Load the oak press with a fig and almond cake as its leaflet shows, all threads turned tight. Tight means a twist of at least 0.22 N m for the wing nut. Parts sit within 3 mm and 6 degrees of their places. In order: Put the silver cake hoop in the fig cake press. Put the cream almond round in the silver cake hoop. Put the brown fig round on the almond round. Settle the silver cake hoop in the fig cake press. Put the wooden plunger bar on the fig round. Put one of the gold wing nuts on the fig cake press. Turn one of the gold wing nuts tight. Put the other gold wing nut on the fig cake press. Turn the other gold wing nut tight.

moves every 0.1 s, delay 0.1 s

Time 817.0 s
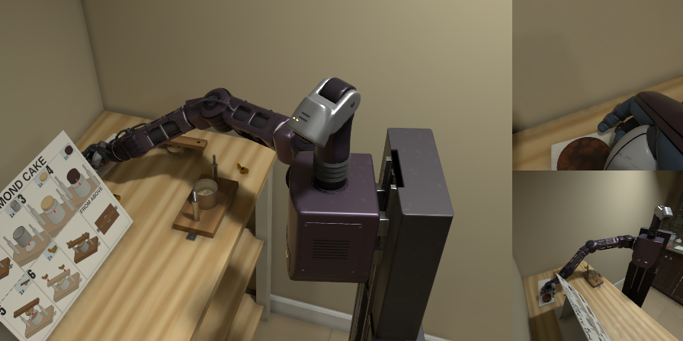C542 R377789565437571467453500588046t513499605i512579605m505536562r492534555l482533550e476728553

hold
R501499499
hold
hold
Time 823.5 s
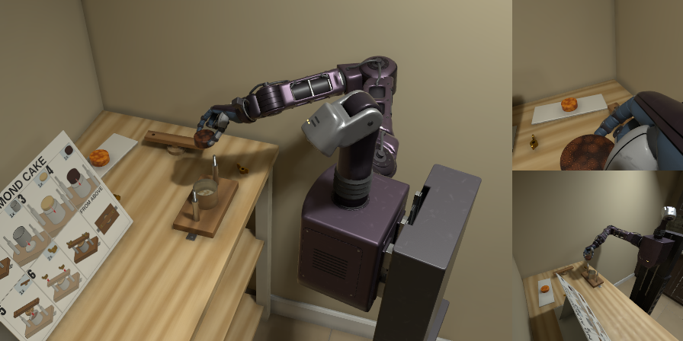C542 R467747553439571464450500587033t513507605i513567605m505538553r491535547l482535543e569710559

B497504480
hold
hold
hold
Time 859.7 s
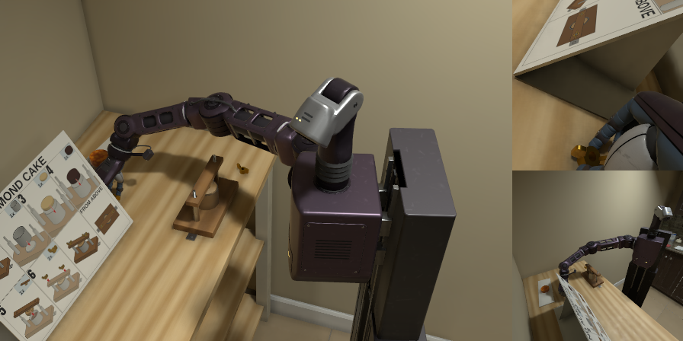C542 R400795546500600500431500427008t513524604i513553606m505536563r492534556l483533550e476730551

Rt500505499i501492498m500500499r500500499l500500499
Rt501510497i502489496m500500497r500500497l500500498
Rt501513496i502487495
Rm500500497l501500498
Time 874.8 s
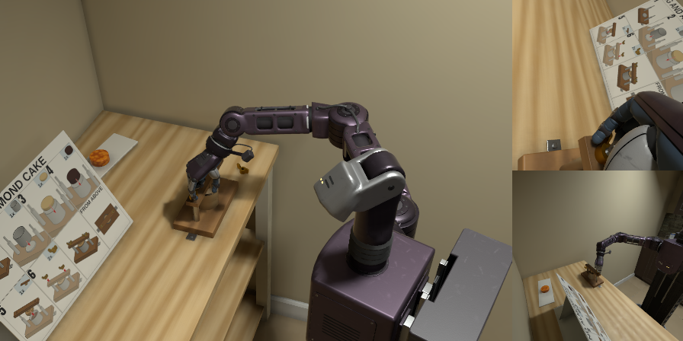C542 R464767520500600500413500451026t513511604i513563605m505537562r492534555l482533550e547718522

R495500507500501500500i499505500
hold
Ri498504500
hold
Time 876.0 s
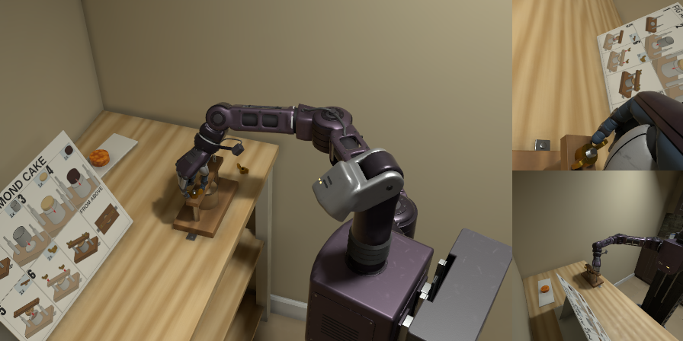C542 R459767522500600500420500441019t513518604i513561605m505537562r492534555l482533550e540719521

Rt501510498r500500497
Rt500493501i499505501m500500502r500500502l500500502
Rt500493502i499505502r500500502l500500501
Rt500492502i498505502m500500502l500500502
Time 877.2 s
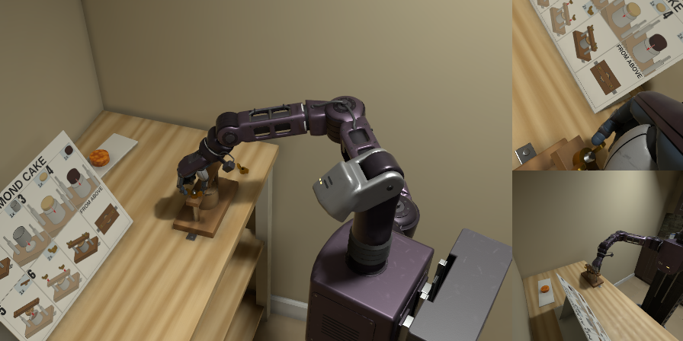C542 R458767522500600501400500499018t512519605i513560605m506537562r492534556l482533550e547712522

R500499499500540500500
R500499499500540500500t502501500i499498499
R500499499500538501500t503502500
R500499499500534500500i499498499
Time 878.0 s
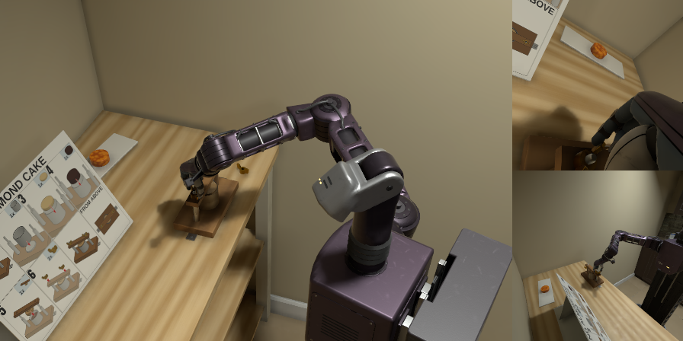C542 R458767522500600500440500580017t510519604i513559605m506537562r492534556l482533550e538710520

R500499499500518500500t505512498l501501498e483485492
R501499499500516500500t505508498i500492498m500500497r500500498l501501498e485485492
R501499498500514500500t506504500i500495499r500500498e486486492
R501499498500512500500t506502500i499497499m500500497r500500498l500500498
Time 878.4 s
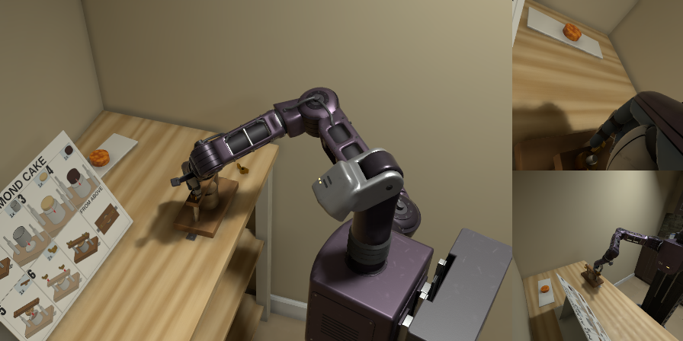C542 R458767522500600500461500592012t506523603i514557605m506537558r492534552l482534547e531703517

R501498498500509500500t507501500i499499499r500501498
Rt507501501m499500500r500501499
Rt507500501i499499500m500500502r500500501l500500501
Ri499499500
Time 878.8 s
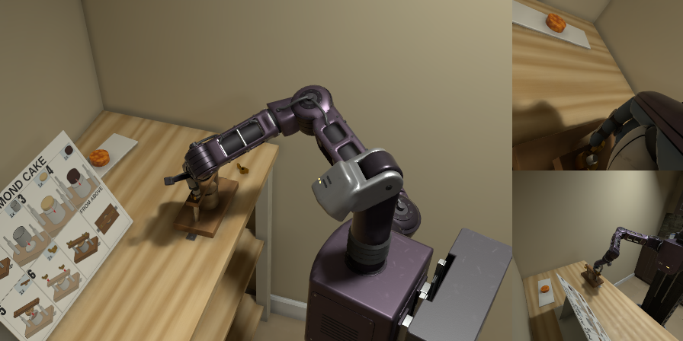C542 R458767522500600500472500596013t505522603i514558605m505537556r492535550l482534545e528701515

Rt507499501m500500503r500500502l500500502
R501499498500502500500i498500500r500500502l500499502e497496498
R501499498500506499500m500500502e493492495
R502498497500509499500e490490493
R502498497500508499500m500500501r500500501
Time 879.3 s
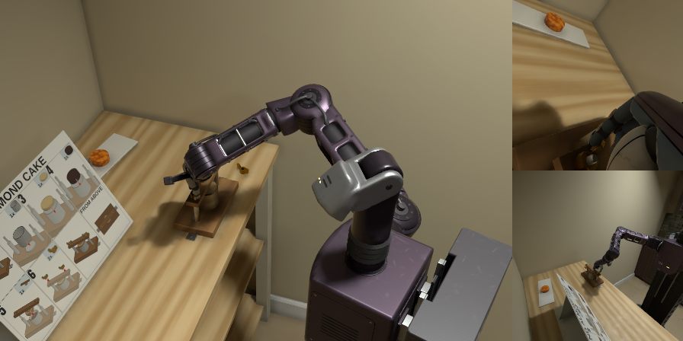C542 R458767522500600500474500597013t505522604i514558605m505537560r492534553l482533548e527700515

Rm500500501l501500501
hold
hold
R502498498500496500500t508498501i499500500r500500501e501494499
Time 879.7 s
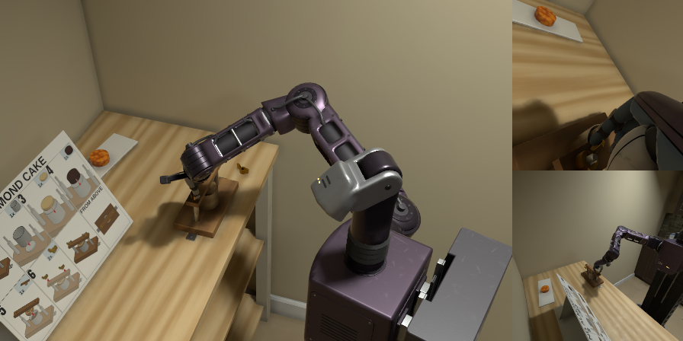C542 R458766522500600500480500598013t505522604i514559606m505537561r492534554l482533549e526699514

R502497498500491500500t507496501i498501500m500500501e504489499
R502492498500486500500t507494501i498503500r500500501l500500501
R501486498500486500500i499503500m500500501
R501472499500490500500t505496500i498503499m500500501e513485501
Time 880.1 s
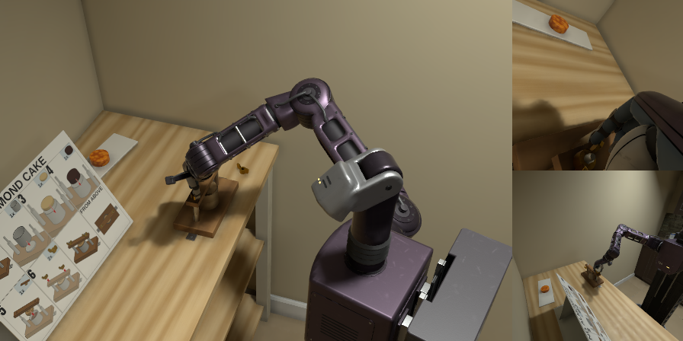C542 R458765522500600500467500594019t509518604i513561606m505537562r492534555l482533550e528696514

R503460502500498500500t504500500i499499500e511479497
R509456513501509500500t501501500
R517463527501517500500t500502500i500498500e513481497
R525482542500521500500e514488500
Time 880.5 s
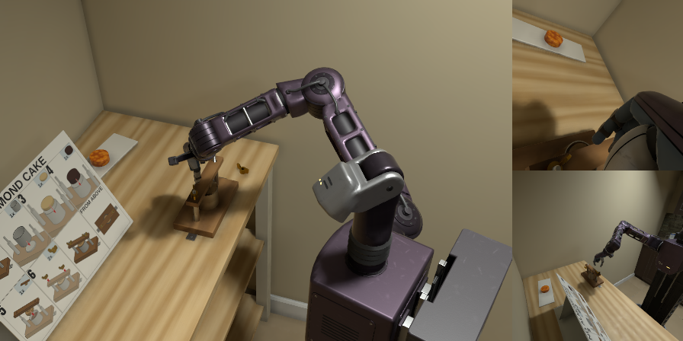C542 R461751525500600500468500595020t513517605i512562606m505537562r492534555l482533550e533689513

R530501550500521500500e514499505
R533516554500520500500e515512510
R533521555501519500500e513520512
R531526552501518500500
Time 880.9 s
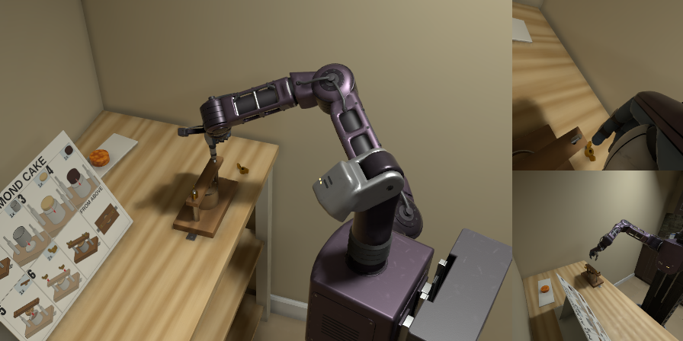C542 R472752545500600500495500600018t513518605i513561605m505537562r492534555l482533550e538688515

R530529550501518500500
R528535545500519500500
R525541540500520500500
R518546528501516500500
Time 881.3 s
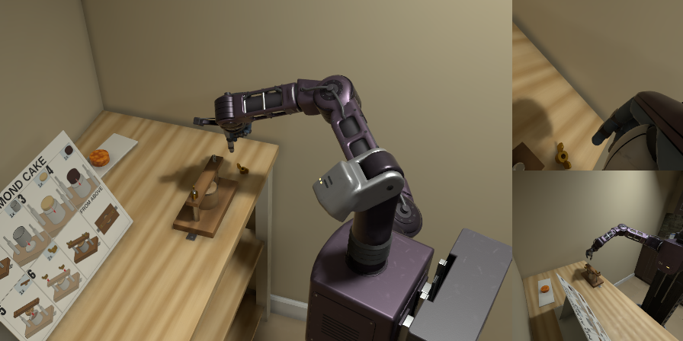C542 R483764564500600499520501598018t513518605i513561605m505537562r492534555l482533550e541697519

R511547518501512500500
R505539507501506500500
R502528501e496524501
R500514498
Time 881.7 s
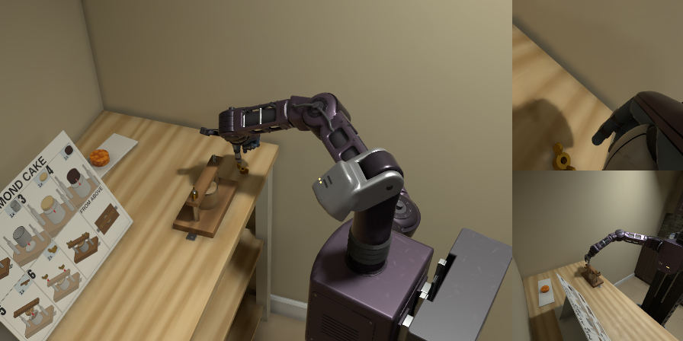C542 R487781571500600500534500594018t513518605i513561605m505537562r492534555l482533550e536709519

hold
hold
hold
R500499499
R500500500
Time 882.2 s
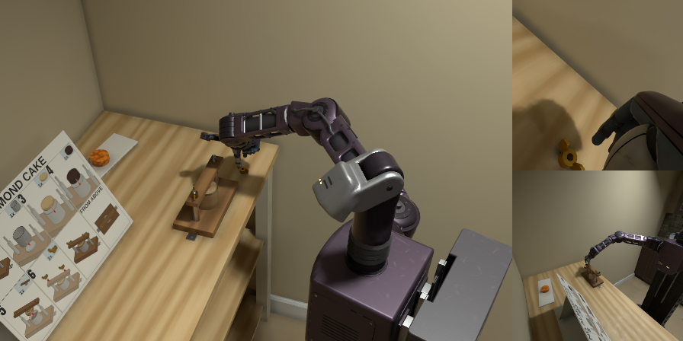C542 R487783571500600500534500594018t513518605i513561605m505537562r492534555l482533550e536713520

R501507502
R501514505
R501520506500499500500
R500521505e494520498
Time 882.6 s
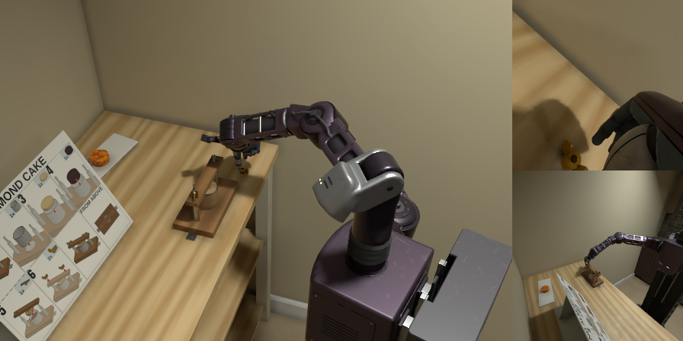C542 R488787573500600500534500594018t513518605i513561605m505537562r492534555l482533550e535715519

R501519502e496519499
R501516500
R501510499
R500503498
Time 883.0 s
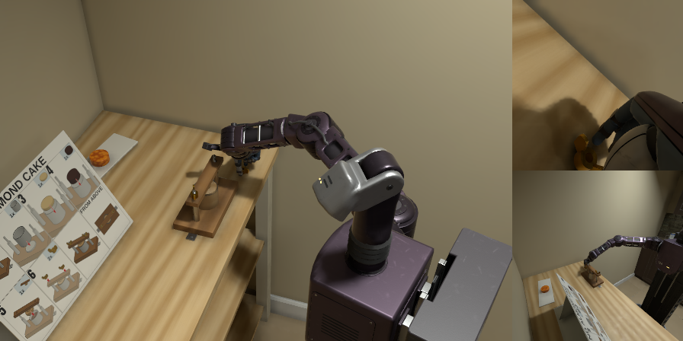C542 R488795574500600500533500594018t513518605i513561605m505537562r492534555l482533550e533721519

hold
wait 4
R500498499
hold
hold
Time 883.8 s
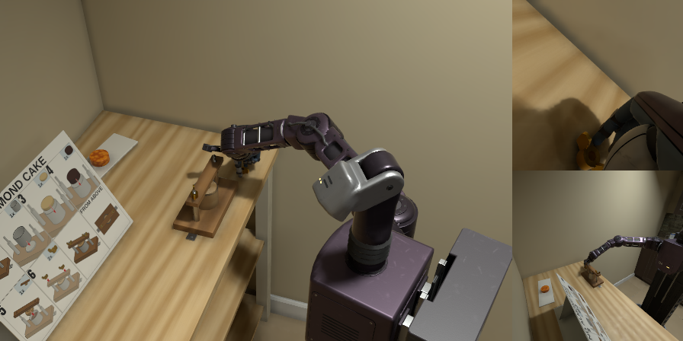C542 R488795574500600500533500594018t513518605i512561605m505537562r492534555l482533550e533722518

hold
R501499499t499505500i500495500
hold
Rt500505500i500495500
Rt500505500i500495500
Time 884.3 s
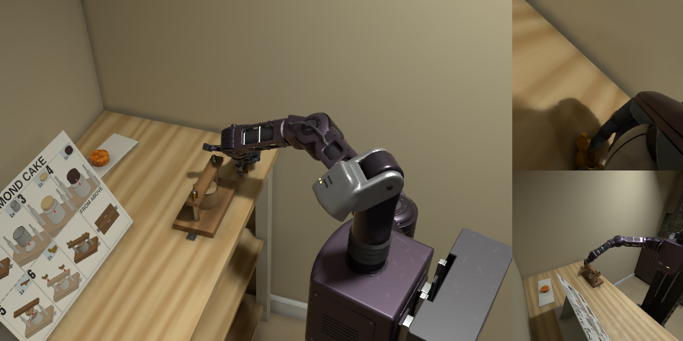C542 R488795574500600500533500594012t512522605i513557605m505537562r492534555l482533550e533722518

Rt500504500i500495500
Rt500505500i501495500
Rt500501500i500498500
Rt501505498i501494498m500500499
Rt501510497i502490497m500500497r500500498l500500498
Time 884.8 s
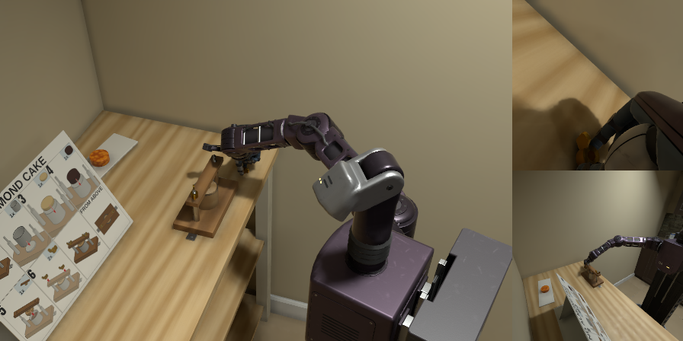C542 R488795574500600500533500594007t512525605i513553606m505537562r492534555l482533550e533722519

Rt501513496i502488496
Rt501512496m500500497r500500498l501500498
Rt501513496i501488496m500500497r500500498l501500498
Rr500500498
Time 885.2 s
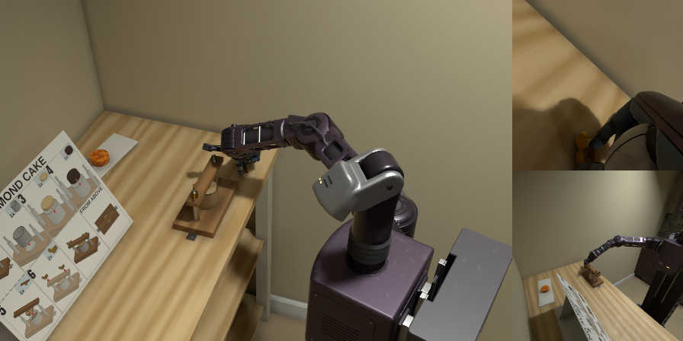C542 R488795574500600500533500594005t513526604i513552605m505537559r492534553l482533548e533722519

Rt501512497m500500497r500500498l500500498
hold
R500497498m500500498r500500498l500500498
R500488498m500500498r500500498
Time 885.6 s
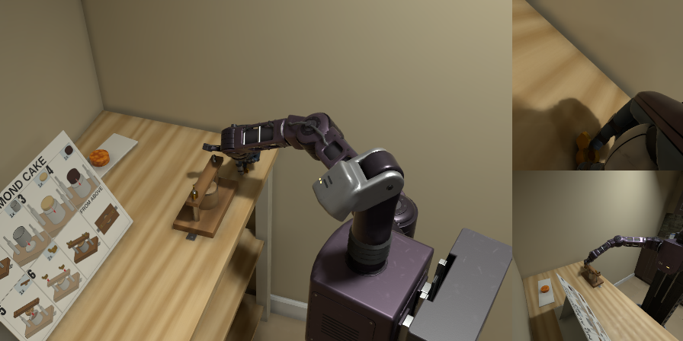C542 R488795574500600500533500594006t513526604i513552605m506537556r492534551l483533546e533722518

R500477498
R499463497500499500500m500501498r499501498l500501499
R496453495500497500500
R490445489500495500500e509469502
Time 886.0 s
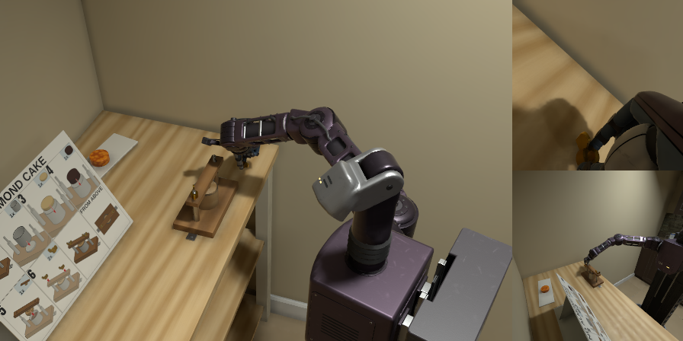C542 R487787574500600500533500594006t513526605i513552605m506537554r492534549l482533544e535718520

R484440483500493500500e507465499
R478440475500491499500
R473444470500490499500r500501499l500501499e495466493
R469454467500489500500e490470491
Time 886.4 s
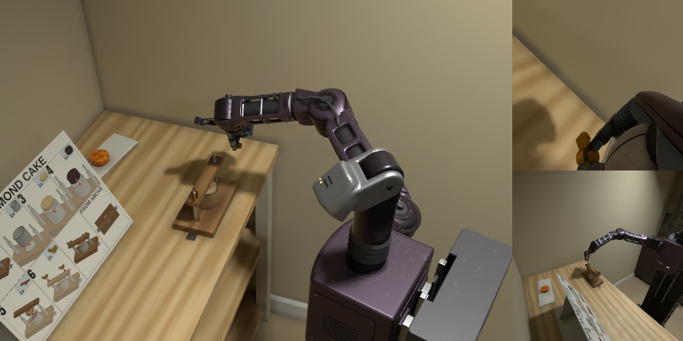C542 R482766568500600500524500597006t513526605i513552605m506538553r491535548l482534544e538705520

R470465469500489500500e487472489
R476484474500490500500e488484492
R484500482500492500500e491492495
R492507490
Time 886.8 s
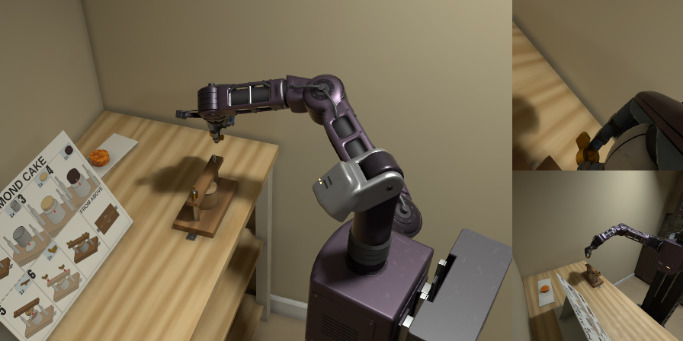C542 R471752557500600501510499599006t513526605i513552605m506538553r491536547l482535543e534695516

hold
hold
hold
R501507499
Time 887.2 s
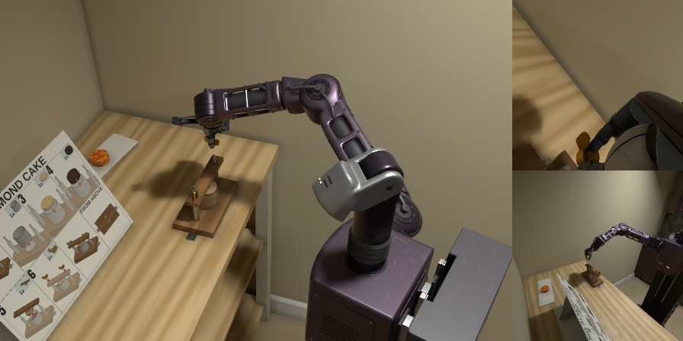C542 R469754555500600500507500600006t513526605i513552605m506538553r491536547l482535543e533694515

R502514500
R503519500
R503517499
R502514499500499500500
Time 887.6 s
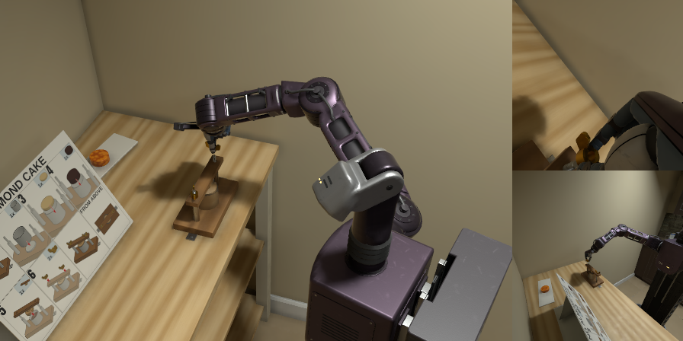C542 R470759555500600500507500600006t513526605i513552605m506538553r491536547l482535543e533697516

R501510499
R500509499
R500509498
R500508498
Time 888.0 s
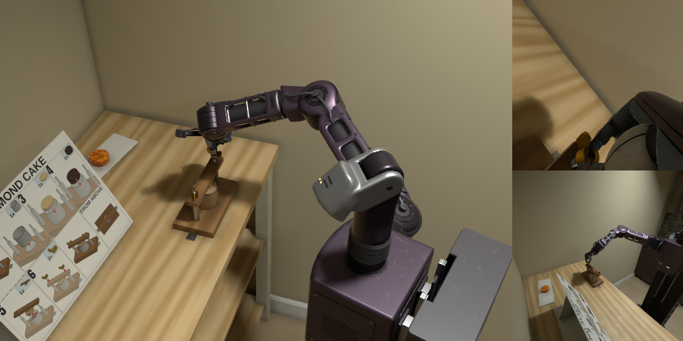C542 R470764555500600500506500600006t513526605i513552605m506538553r491536547l482535543e532699517

R500506498
R500503499
R500501499
hold
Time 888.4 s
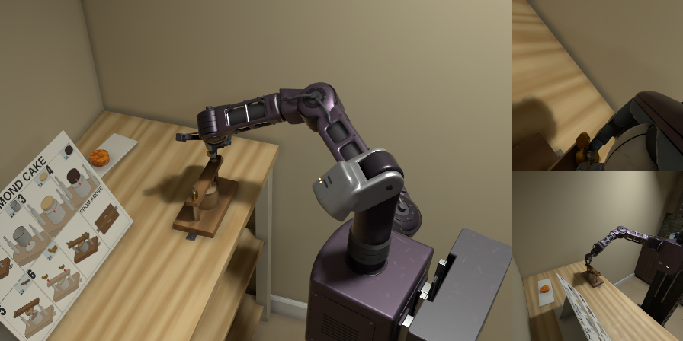C542 R470766555500600500506500600006t513526605i513551605m506538553r491536547l482535543e532701517

hold
Rt501506498i501494498
Rt499500500i500499500
Rt500498500i500502500
Rt500496500i500504500
Rt500490500i500510500m500500502r500500501l500500501
Rt500486500i500515500m500499505r500499504l501498502
Rt500490500i500511500m500498506r500499503l500498504
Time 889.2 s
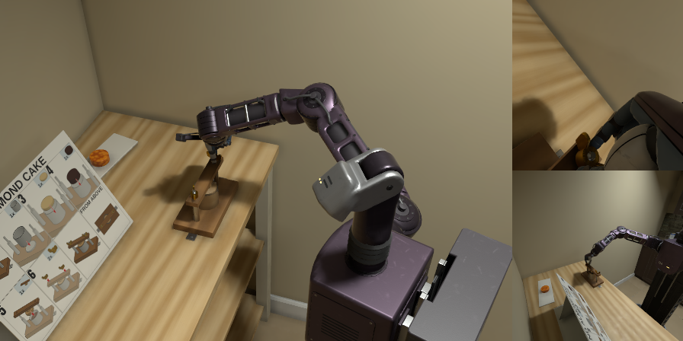C542 R470766555500600500506500600014t512521605i513557605m506538553r491536547l482535543e532701517

Rm500499506r500499505l500499503
Rm500500504
Rm500500503r500499504l501500501
Rr500500502l501500501
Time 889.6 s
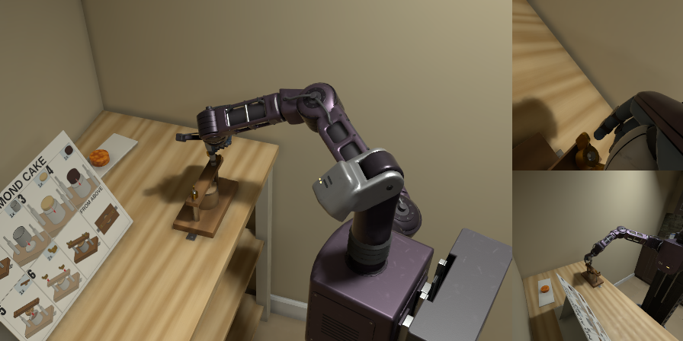C542 R470766555500600500506500600028t512511605i513568605m506536561r492534553l482533547e532701517

Rr500500502l500500501
R500497498l500500501
R500493496l500500501
R500490495l500500501
R500489494l500500501
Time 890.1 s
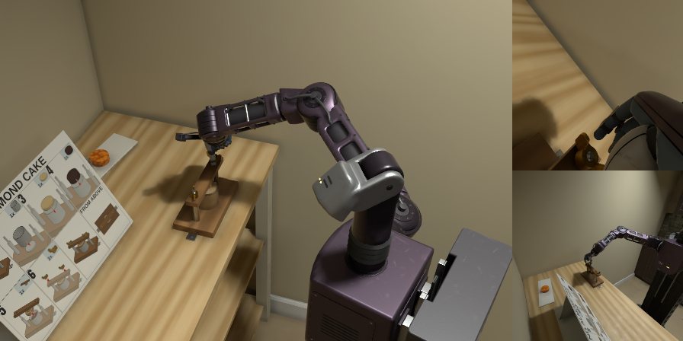C542 R470766555500600500506500600029t512511605i513568605m506536562r492534556l482533548e532700517

R500490494l500500501
R499489494
R504491494500499500500l501500501
R513495492500495500500e518490503
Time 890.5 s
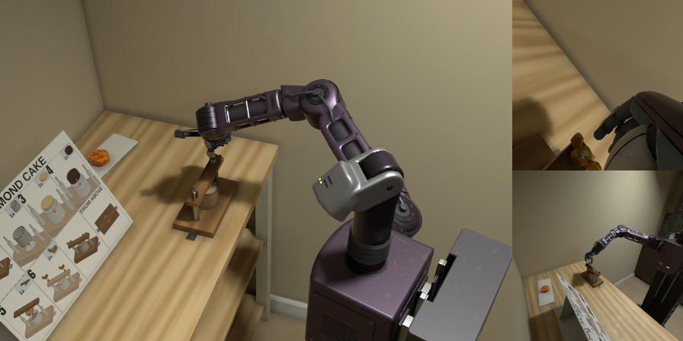C542 R470762553500600500506500600029t512511605i513568605m506536562r492534556l482533549e533698517

R517498487500492500500e525491505
R514499481500491501500
R504499478500491500500
R494500479500491500500
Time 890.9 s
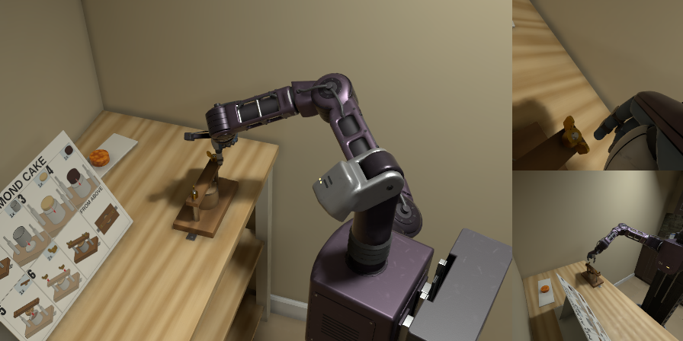C542 R474761549500600500497500600029t512511605i513568605m506536562r492534556l482533550e540695518

R486503485500490500500
R481509493500490500500
R482512504500491500500
R486511513500491500500
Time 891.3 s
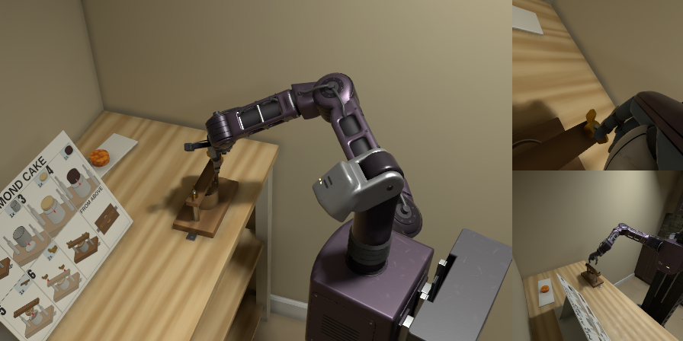C542 R470762543500600500484500599029t512511605i513568605m506536562r492534556l482533550e539696518

R493507519500491500500
R502503522500490500500e512514506
R513501518500491500500e523516509
R522501511500491501500e532514510
